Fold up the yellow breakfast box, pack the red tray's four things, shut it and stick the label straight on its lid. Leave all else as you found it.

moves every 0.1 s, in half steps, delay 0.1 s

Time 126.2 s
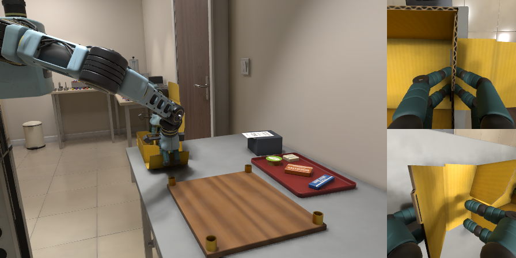C514 R467588509488591539473459587039t519472612i519528612m481528613r481472612e445502427 L445594580482598495470500595000t519508630i519495630m481495630r481508630e391503596

R476436584463502477500
R477454586461502471500e520450618
R477472586461504469500e510458631
R480488582461504467500
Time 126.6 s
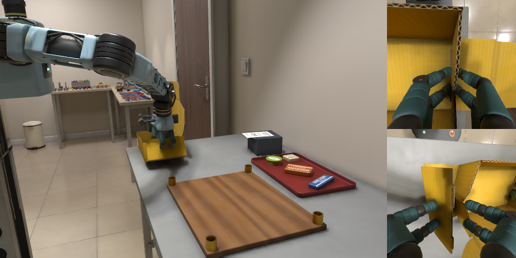C514 R463578520499598522470479593040t519472612i519528612m481528613r481472612e448495443 L445594580481598494470500595000t519508630i519495630m481495630r481508630e391503595

R484500573461506469500
R490502553471504475500
hold
R499502515
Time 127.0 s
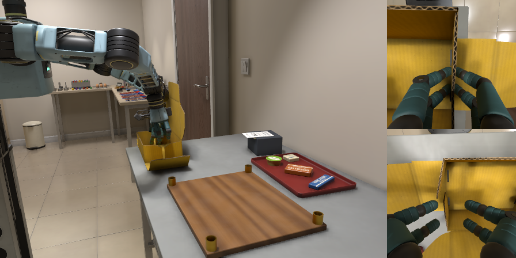C514 R461578530514599503471501596039t519472612i519528612m481528613r481472612e447492460 L445594580481598494470500595000t519508630i519495630m481495630r481508630e391503595

R502500502500500500500
R508486480506500509500
R516472456510498518500
R524466430513498526500
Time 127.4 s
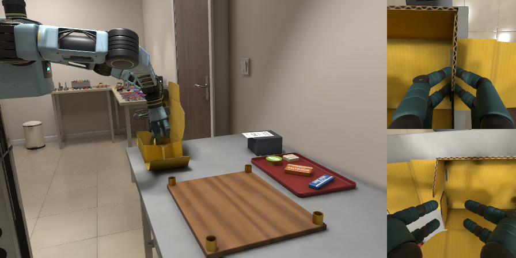C514 R461577529514599503471501596039t519472612i519528612m481528613r481472612e447492457 L445594580482598494470500595000t519508630i519495630m481495630r481508630e391503595

R530466414514498528500
R530454414511500524500e505480395
R526442425506500517500e501470414
R519450451
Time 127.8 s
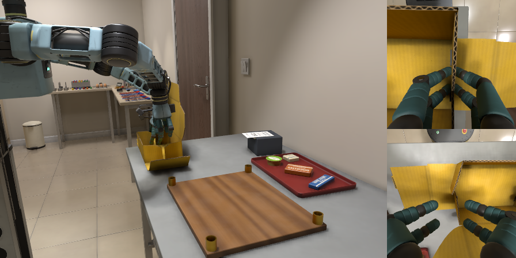C514 R465570517501600510471491595039t519472612i519528612m481528613r481472612e449489440 L445594580481598494470500595000t519508630i519495630m481495630r481508630e391503595

R509470476
hold
hold
R502500502
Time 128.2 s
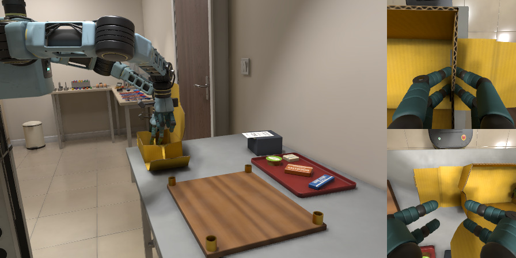C514 R466565512498599510471490595039t519472612i519528612m481528613r481472612e448487437 L445594580481598494470500595000t519508630i519495630m481495630r481508630e391503596

hold
R502506502
R495534497
R486566491498500502500
R476592484
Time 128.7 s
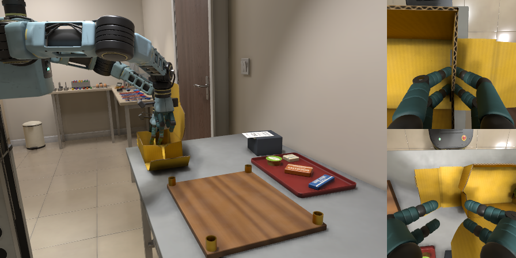C514 R466567512498599510471490595039t519472612i519528612m481528613r481472612e448489437 L445594580481598494470500595000t519508630i519495630m481495630r481508630e391503595

R472604483498500500500
R472604485498500500500e498540509
R474596495e498536519
R478570515498500500500e498530529
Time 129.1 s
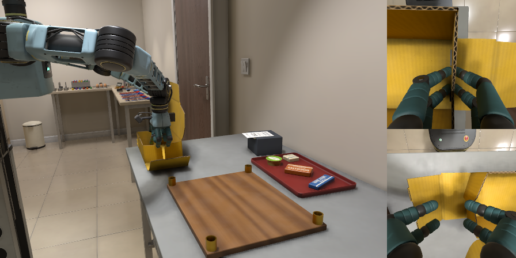C514 R461582509497600509471491595039t519472612i519528612m481528613r481472612e448495438 L445594580482598494470500595000t519508630i519495630m481495630r481508630e391503596

R480544535
R482522551
R483510557
R488504543i500501501
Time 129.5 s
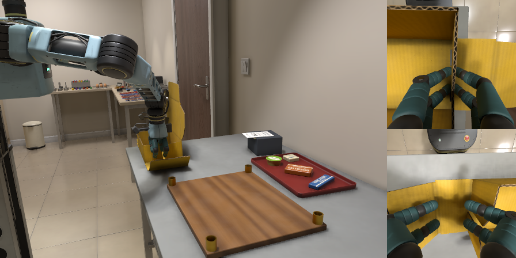C514 R458589513497600508471491595039t519472612i519528612m481528613r481472612e448499444 L445594580481598494470500595000t519508630i519495630m481495630r481508630e391503596

hold
R498502513
R503502504
R507502486
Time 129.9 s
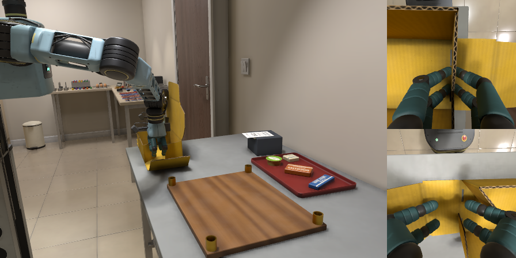C514 R457589517497600508471491595040t519472612i519528613m481528613r481472612e447499446 L445594580482598494470500595000t519508630i519495630m481495630r481508630e391503596

R516498466
R527486450502500500500
R536470444504500501500
R549454441509500502500
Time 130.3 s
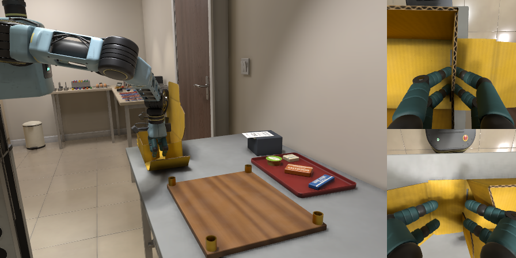C514 R459588512498600509471491595040t519472612i519528613m481528613r481472612e448498440 L445594580482598494470500595000t519508630i519495630m481495630r481508630e391503596

R559446439511500506500e495470424
R565464428515500505500e490476418
R561488418516500507500e484490420
R546502436e483502436
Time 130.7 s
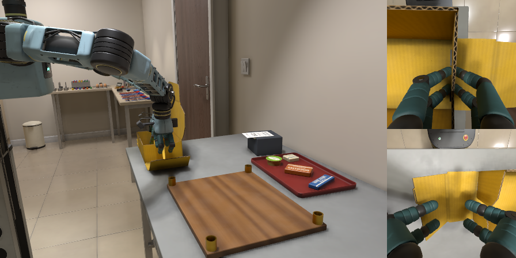C514 R467581502496599516471484594040t519472612i519528613m481528613r481472612e446494428 L445594580482598494470500595000t519508630i519495630m481495630r481508630e391503596

R527506460507500503500e488506462
R513504485e495504485
hold
hold
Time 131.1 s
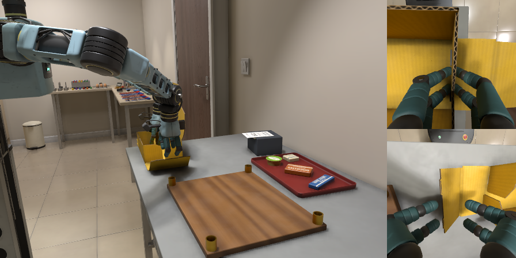C514 R471581495494598520472479594040t519472612i519528613m481528613r481472612e445495423 L445594580481598495470500595000t519508630i519495630m481495630r481508630e391503596

hold
R500530512511500504500
R497560523520500506500
R489582545520500508500
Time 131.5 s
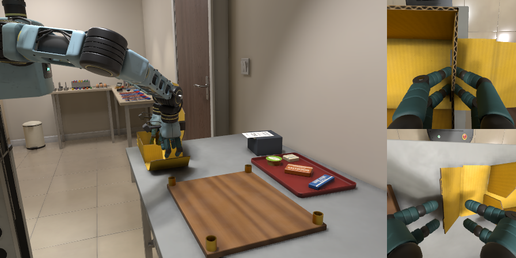C514 R471584496493597524472475593040t519472612i519528613m481528613r481472612e445497423 L445594580482598495470500595000t519508630i519495630m481495630r481508630e391503596

R482582563517500505500
R482548563522500506500
R485504556528500507500
R486452554517500505500e504484501
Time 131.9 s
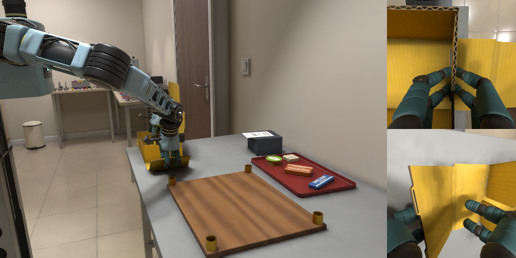C514 R468593505489593534473464589040t519472612i519528613m481528613r481472612e444505427 L445594580481598494470500595000t519508630i519495630m481495630r481508630e391503596

R484420560500500498500
R479414576479500488500
R475426587465502480500
R474446593460502471500
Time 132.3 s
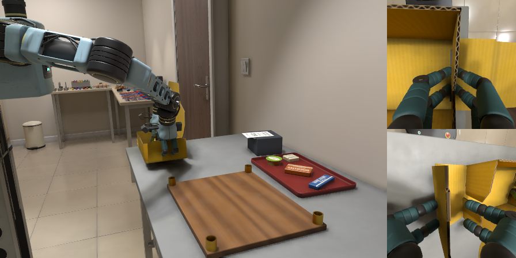C514 R465582514492595531472469591040t519472612i519528613m481528613r481472612e447497433 L445594580481598494470500595000t519508630i519495630m481495630r481508630e391503596

R476464591459504468500
R479484586458504464500
R481498577461506467500
R487504558470504473500
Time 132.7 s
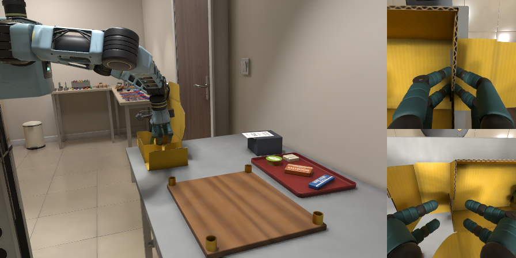C514 R462578527509599509470494595040t519472612i519528613m481528613r481472612e448492453 L445594580481598494470500595000t519508630i519495630m481495630r481508630e391503595

hold
hold
R502500502498500498500
R508486480504500509500
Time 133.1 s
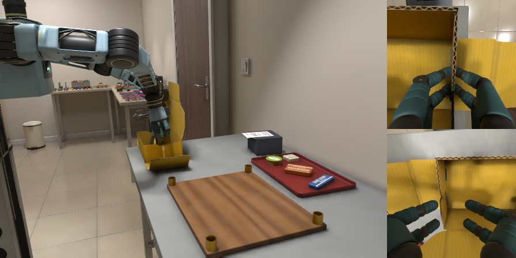C514 R461578531516599501471503596040t519472612i519528613m481528613r481472612e446492461 L445594580482598494470500595000t519508630i519495630m481495630r481508630e391503595

R516470456510498518500e515480432
R524466430513498526500e516480399
R529464412516498527500e513482385
R530454414511498524500 Le505514487
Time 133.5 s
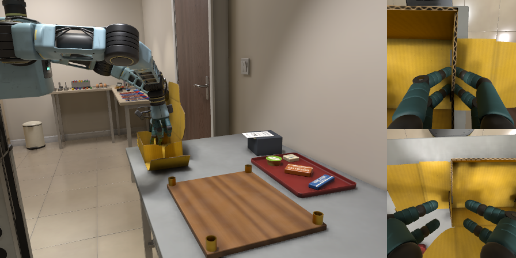C514 R463573522506600507470495595040t519472612i519528613m481528613r481472612e449490449 L445594580482598494470500595000t519508630i519495630m481495630r481508630e391503596

R526442425506500519500
R517448452
hold
hold
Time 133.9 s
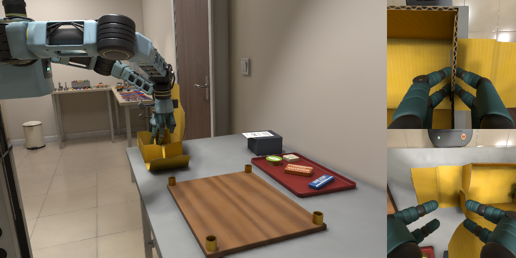C514 R466566512498599511471489595040t519472612i519528613m481528613r481472612e449486438 L445594580481598494470500595000t519508630i519495630m481495630r481508630e391502595

hold
hold
hold
R514526467509500504500t500503497i500497497m500498497r500503497
R525550432520500508500
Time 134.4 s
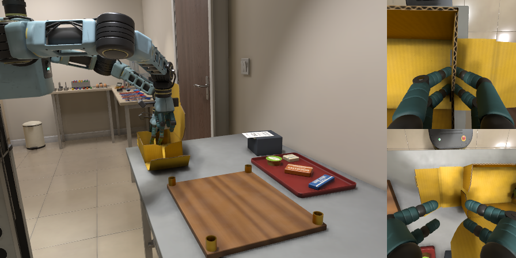C514 R466565512498599510471489595040t519472612i519528613m481528613r481472612e448486437 L445594580482598494470500595000t519508630i519495630m481495630r481508630e391502595

R535572399529500511500t500503498m500498498
R537582390535500511500t500504499i500497498m500497498r500504499
R529584412539500512500t500505500i500496499m500496499r500504500
R518584447544500514500t500505500i500496499m500496499r500505500
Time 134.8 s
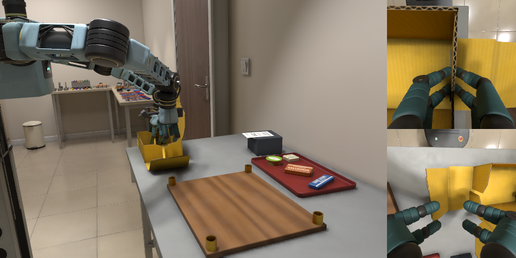C514 R470575499492597525472474592032t519477609i519525610m481525610r481476609e444494420 L445594580482598494470500595000t519508630i519495630m481495630r481508630e391502595

R507576484537500511500t500505500i500495500m500495500r500505500
R499570515528500507500t500505500i500495500m500495500r500505500
R494562532517500505500t500505500i500495500m500495500r500505500
R490556541511500504500t500505500i500495500m500495500r500505500
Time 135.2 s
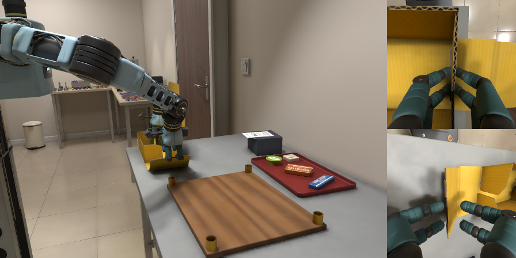C514 R471586496486589543474455585020t519483609i519519609m481519609r481482609e441502417 L445594580482598494470500595000t519508630i519495630m481495630r481508630e391502595

R488550541t500505500i500495500m500495500r500505500
R489542537t500505500i500495500m500495500r500505500
R493530528502502500500t500505500i500495500m500495500r500505500
Rt500505500i500495500m500495500r500505500
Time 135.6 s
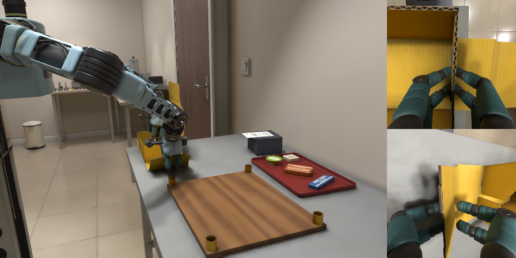C514 R469594501485588546474452584009t519489609i519514609m481514609r481487609e442507422 L445594580482598494470500595000t519508630i519495630m481495630r481508630e391502595

Rt500500499i500495500m500495500r500505500
Rt500498500i500495500m500495500r500505500
Rt500498500i500495500m500495500r500505500
Rt500501500i500499499m500500499r500501499
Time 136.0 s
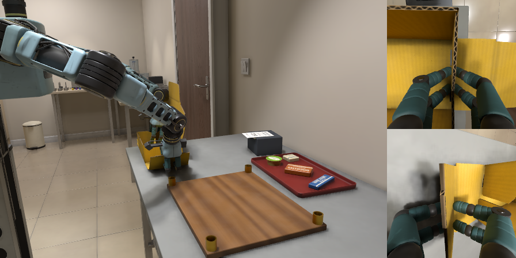C514 R469595502486587547475451584002t519490609i519509609m481509609r481492610e442508422 L445594580481598494470500595000t519508630i519495630m481495630r481508630e391502595

Rt500504498i500496497m500496497r500505496
R501500504498500500500t500506496i500493493m500493493r500509492e505490505
R499490506491498498500t500507495i500490492m500490492r500511491
R500478508485498495500t500505496
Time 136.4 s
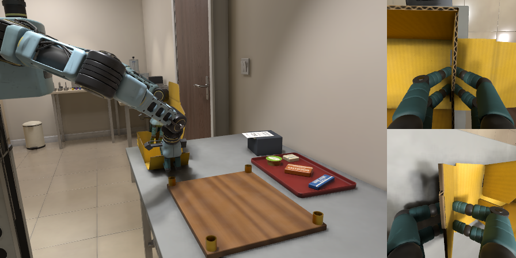C514 R469595502486588546475452584000t519493608i519507608m481507608r481493609e442507423 L445594580481598494470500595000t519508630i519495630m481495630r481508630e391502595

R498464513476500493500
R496456519467500490500
R493448526461500488500
R493444534456500486500
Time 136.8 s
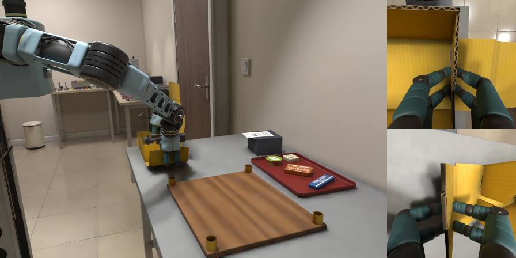C514 R469590504489593535473463589000t519493607i519507608m481507608r481493608e445500427 L445594580481598494470500595000t519508630i519495630m481495630r481508630e391502595

R493450534456500486500
R495460534461500488500
R494468532465500491500
R494474530472500491500
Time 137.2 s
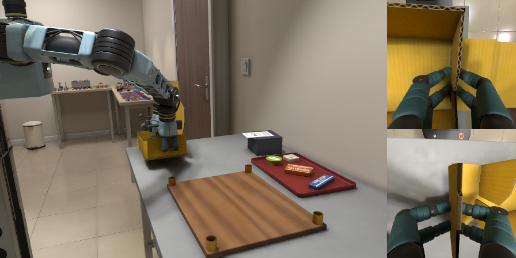C514 R468583508496599515471485595000t519493607i519507608m481507608r481494608e448493437 L445594580482598494470500595000t519508630i519495630m481496630r481508630e391502595

R495482524478498494500
hold
hold
hold
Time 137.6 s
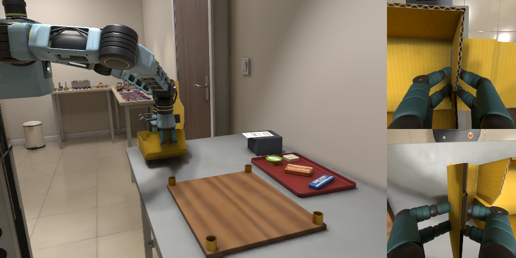C514 R467580510499600504471496596000t519493607i519507608m481507608r481494608e449492443 L446594580482598494470500595000t519508630i519495630m481496630r481508630e391502595

R499500504500500500500t500504498i500491492r500509494
hold
hold
R501500504
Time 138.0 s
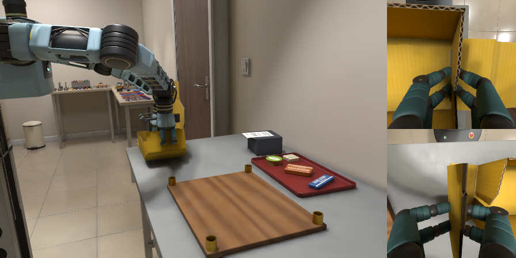C514 R467580510499600503471497596000t519493607i519507608m481507608r481494608e449492443 L446594580482598494470500595000t519508630i519495630m481496630r481508630e391502595

R501500506498500500500
R498496513489500498500
R498492519481498496500e499490547
R495490526474498493500e497488566
R496488529469498490500e493490575
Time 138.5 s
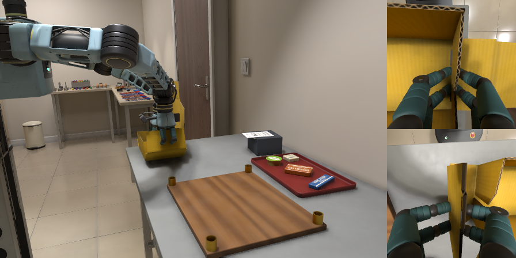C514 R467579511500600498471502596000t519493607i519507608m481507608r481494608e449491448 L446594580482598495470500595000t519508630i519495630m481496630r481508630e391503596

R494488530469500490500e489492578
R494490530469500490500e485496578
R492492530472500491500t500503498m500490492e481496579
R492492530470500492500e476502584
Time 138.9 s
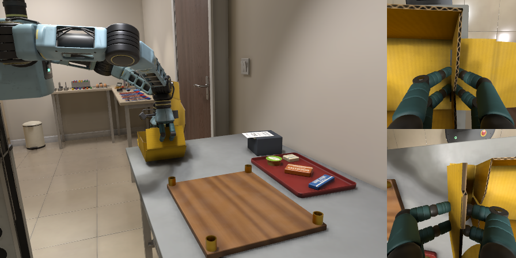C514 R466577515505598483471518594000t519493607i519507608m481507608r481494608e447490460 L446594580482598495470500595000t519508630i519495630m481496630r481508630e391503596

R491492537465500491500e466510593
R488492541463500487500
R487494546463498487500
R486494544465498489500
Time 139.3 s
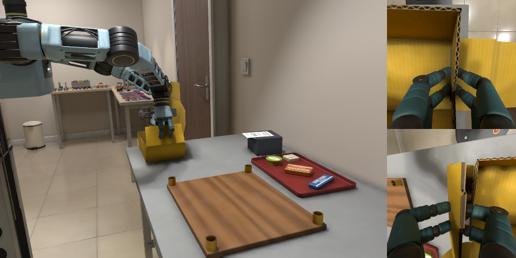C514 R465576520510593466473536589000t519493607i519507608m481507608r481494608e441492474 L446594580482598495470500595000t519508630i519495630m481495630r481508630e391502595

R488496539472498491500
R490498531478500494500i500490491r500508495
R494500522
R496502511493500497500
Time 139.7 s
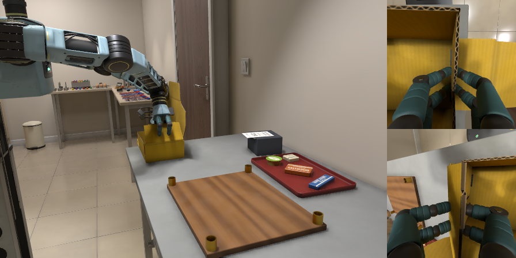C514 R463575525514587452475550583000t519493607i519507608m481507608r481494608e434496486 L446594580482598494470500595000t519508630i519495630m481495630r481508630e391502595

hold
hold
hold
R501502504502500502500t500502499i500495496m500495496r500504498
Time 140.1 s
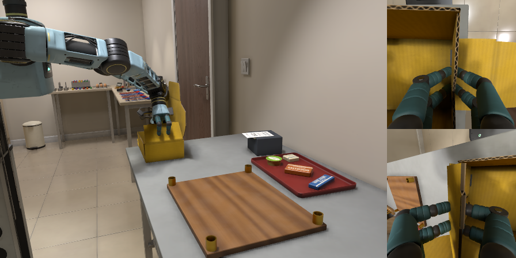C514 R463575525515586451475551582000t519493607i519507608m481507608r481493608e433497487 L446594580482598495470500595000t519508630i519495630m481495630r481508630e391502595

R499504506507500503500t500501500i500501500m500500499r500500499
R501504506511500504500t500498500i500502500m500502500r500498500
R501504506513498505500t500496500i500504500m500504500r500496500
R501504506513498505500t500489500i500510499m500510499r500489500
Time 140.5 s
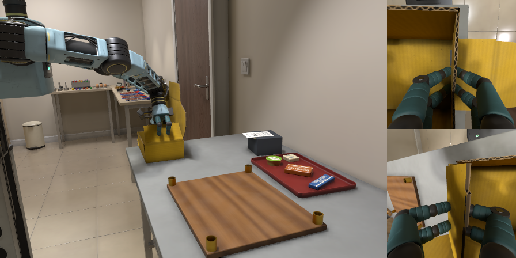C514 R463576526514588455474547584002t519491608i519509609m481510609r481491609e434496485 L446594580482598494470500595000t519508630i519495630m481495630r481508630e391502595

R501504506513500505500t500479504i500520503m500520503r500477503
R503504504517500505500t500483504i500517503m500517503r500479503
R504504499522500506500t500490503i500511503m500511503r500482502
R505502495526500509500r500492501
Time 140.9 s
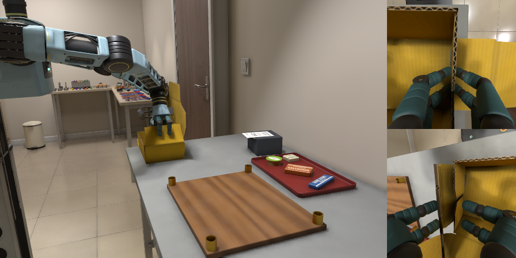C514 R463576527512592463473539588038t519473612i519527612m481527612r481472612e437495480 L446594580482598494470500595000t519508630i519495630m481495630r481508630e391502595

R505500493529500511500t500499501r500498501
R504500491531500510500t500499501r500499500
R504498491531500510500t500499501
R504494489533500512500
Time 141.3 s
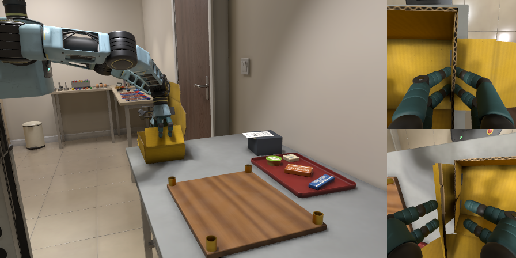C514 R463576526507597477471524593040t519471613i519528612m481528612r481472612e443492470 L446594580482598494470500595000t519508630i519495630m481495630r481508630e391502595

R507486484535500513500
R509474476540500514500
R513460465542500514500r500500501
R515442454537500513500r500500501
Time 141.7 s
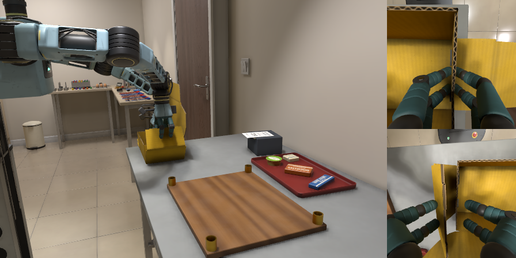C514 R464573523501600497470503595040t519471613i519528612m481528612r481472612e448490455 L446594580482598494470500595000t519508630i519495630m481495630r481508630e391502595

R518432447528500509500r500501500
R514444458518500507500r500500499
hold
hold
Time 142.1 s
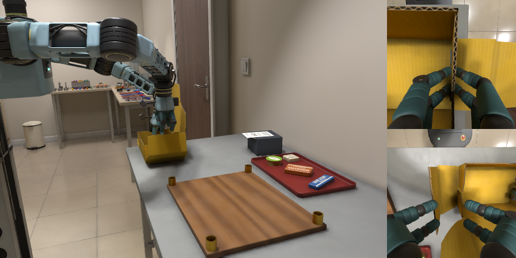C514 R466564516497599510470489595040t519471613i519528612m481528612r481472612e449487441 L446594580482598495470500595000t519508630i519495630m481495630r481508630e391502595

R502496500
hold
hold
hold
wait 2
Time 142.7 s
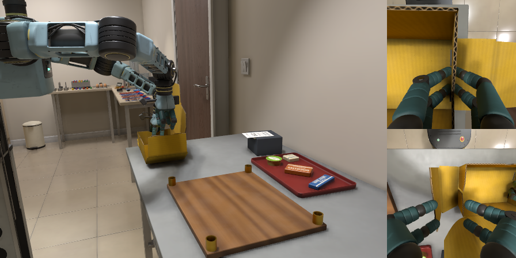C514 R466563516497599510470489595040t519471613i519528612m481528612r481472612e449487440 L446594580482598495470500595000t519508630i519495630m481495630r481508630e391502595

R500500500
hold
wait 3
R513514463507500503500e498500458
R525528423517500505500
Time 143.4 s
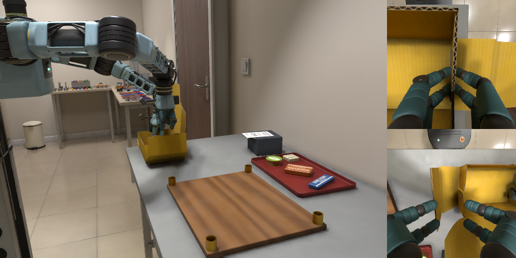C514 R466564515496599511470489595040t519471613i519528612m481528612r481472612e449487439 L446594580482598495470500595000t519508630i519495630m481495630r481508630e391502595

R532538398533500512500
R530548398546500515500
R522568428553502518500
R511592465552502516500
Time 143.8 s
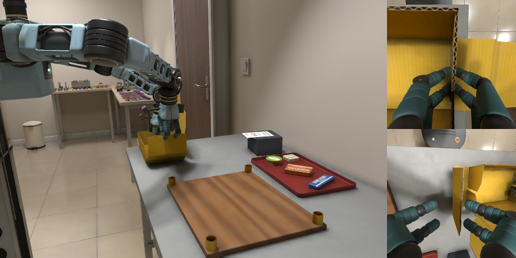C514 R470570501490595531472468590040t519471613i519528612m481528612r481472612e444492420 L446594580482598495470499595000t519508630i519495630m481495630r481508630e391503596

R503606504547502513500e477576478
R492600532541502512500
R482560563530502508500
R473516589522500506500
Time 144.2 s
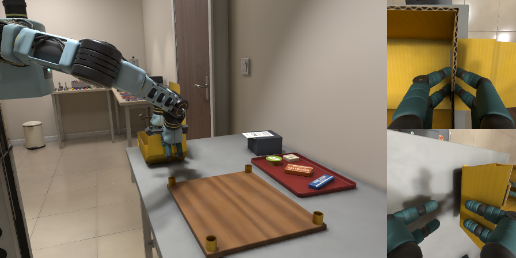C514 R470584503483584552475446580040t519471613i519528612m481528612r481472612e442504418 L446594580482598495469499595000t519508630i519495630m481495630r481508630e391502595

R467486609519500504500
R464478613517500505500e512514551
R465486611515500505500e512514557
R469498600507500503500m500501501
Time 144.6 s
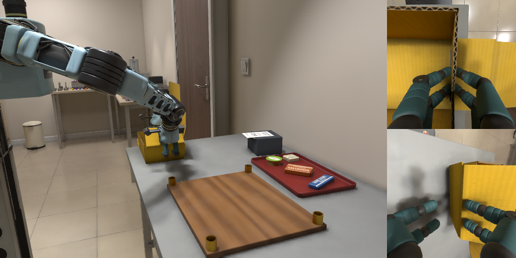C514 R465582519481578559477438575040t519471613i519528612m481528612r481472612e443506425 L446594580482598495470499595000t519508630i519495630m481495630r481508630e391502595

R475510579489500496500i500501501
R483518555469500488500
R489522535453502481500
R495524524446502476500i500501501m500501501
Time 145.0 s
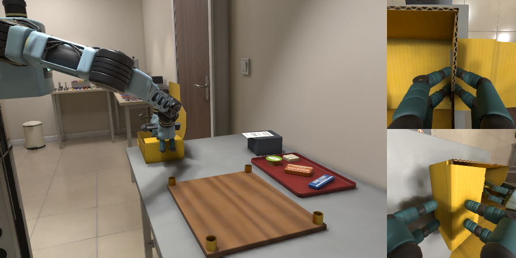C514 R462584528484584551475446580041t519471613i519528612m481528612r481472612e446504437 L446594580482598495469499595000t519508630i519495630m481495630r481508630e391502595

R499526515443502473500e513448604
R502526510441502473500
R503526504442502475500
R502530502445500481500
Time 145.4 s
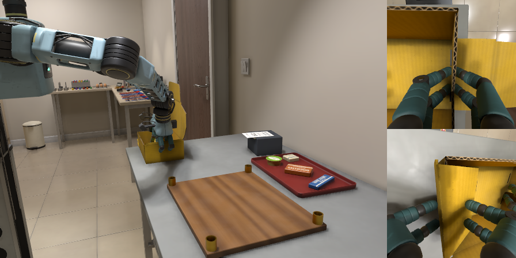C514 R461588530496597524470476592041t519471613i519529613m481529613r481472612e447497452 L446594580482598495470500595000t519508630i519495630m481495630r481508630e391502595

R500540498450496494500m500499499
R495548495457494509500
R493542493470494514500
hold
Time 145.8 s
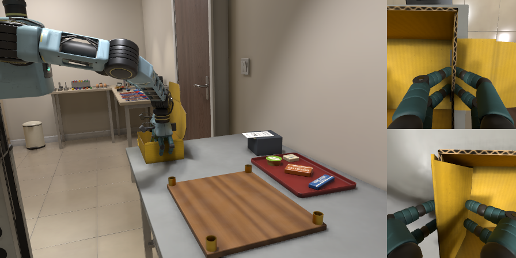C514 R461594528496600501468498595041t519471613i519529613m481528612r481472612e444501465 L446594580482598494470500595000t519508630i519495630m481495630r481508630e391502595

hold
hold
Ri500499499
hold
